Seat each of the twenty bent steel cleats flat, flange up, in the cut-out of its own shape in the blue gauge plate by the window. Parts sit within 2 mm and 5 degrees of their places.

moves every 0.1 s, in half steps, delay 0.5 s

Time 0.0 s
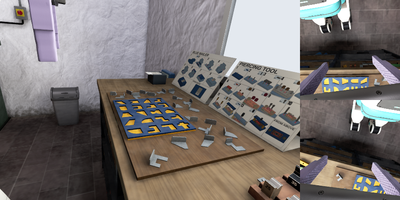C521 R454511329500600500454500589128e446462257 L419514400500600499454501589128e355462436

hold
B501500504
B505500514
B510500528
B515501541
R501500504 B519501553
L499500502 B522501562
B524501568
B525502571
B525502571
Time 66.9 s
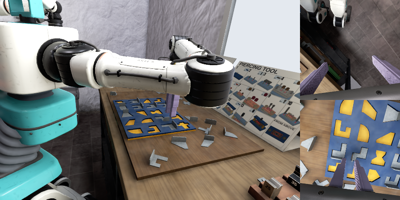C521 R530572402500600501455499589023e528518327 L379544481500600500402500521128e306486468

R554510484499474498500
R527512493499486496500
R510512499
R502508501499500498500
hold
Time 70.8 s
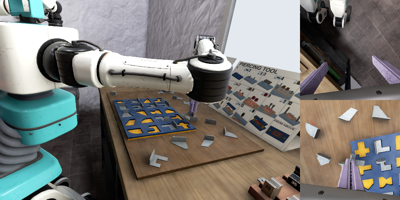C521 R545570410500600500401500484001e532518338 L379544481500600500402500521128e306486468

hold
hold
R500508500
R502514499
R502518499
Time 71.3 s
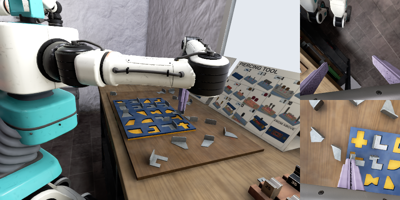C521 R539573415500600500406500465001e532517342 L379544480500600500402500521128e306486468

R500520500
R500518500
R499516498
R499512498
R500506500
hold
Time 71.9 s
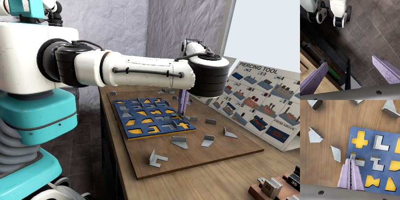C521 R539576415500600500406500465001e532518341 L379544480500600500402500521128e306486468

hold
R500500500500500500523
hold
hold
hold
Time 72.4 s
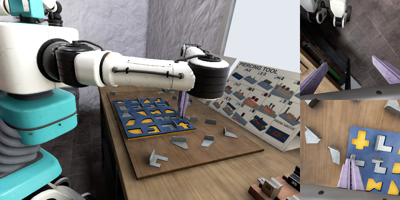C521 R539579415500600500406500466001e532518341 L379544480500600500402500521128e306486468

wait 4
R500490500
R500480500
R504472501500496500500
R514468496500488500500
R533478493500472500500
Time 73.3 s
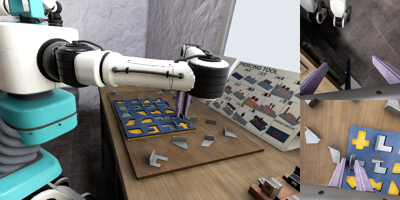C521 R539579415500600500406500466024e532518341 L379544480500600500402500521128e306486468

R555492488500454500500
R576500484500436500500
R588500481500424500500
R588500481500422500500
R582502481499428498500e502494516
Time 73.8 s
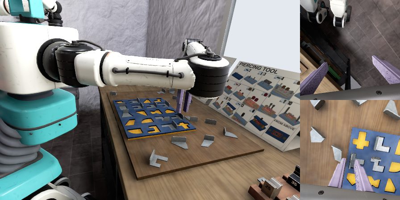C521 R542573415500600500409500459024e532517341 L379544481500600500402500521128e306486468

R562506486499444498500e501492512
R541510491501464498500
R522512496501480498500
R508512498
hold
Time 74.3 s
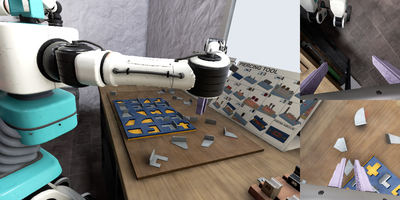C521 R563572410499600500452499412024e533517343 L379544480500600500402500521128e306486468

R500502500
R501500502
hold
hold
hold
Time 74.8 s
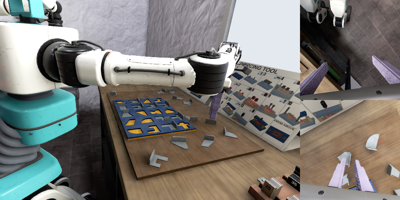C521 R571575408499600500475500403024e533517344 L379544480500600500402500521128e306486468

R500512500
R500522500
R500524500
R500522500
R500514500
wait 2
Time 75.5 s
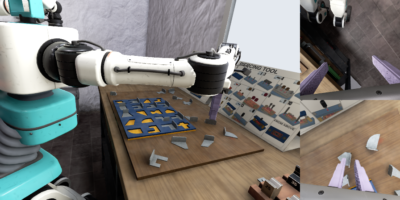C521 R571577408500600500474500403024e533518344 L379544480500600500402500521128e306486468

R500500500500500500476
hold
hold
hold
hold
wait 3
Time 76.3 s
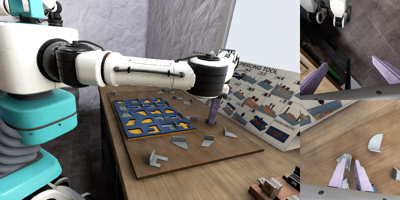C521 R571581408500600500474500403024e533519344 L379544480500600500402500521128e306486468

R500490500
R500480500
R498462501
R496452501500498500500
R483462506498492501500
R464480513500486500500
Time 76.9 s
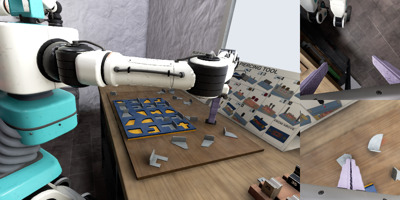C521 R571580408500600500474500403001e533519344 L379544480500600500402500521128e306486468

R438492524500474500500
R417498532500464500500
R403500540500458500500
R399500541500456500500e502496514
R401500540499458502500e502490524
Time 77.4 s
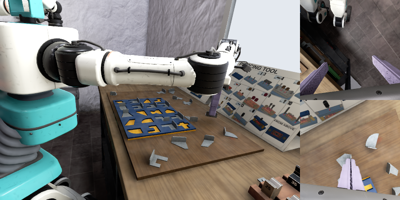C521 R568571409500600500479500402001e533517344 L379544480500600500402500521128e306486468

R408502536499462502500
R431504528501470502500
R455508518501482502500
R477510508501492502500
R495510503
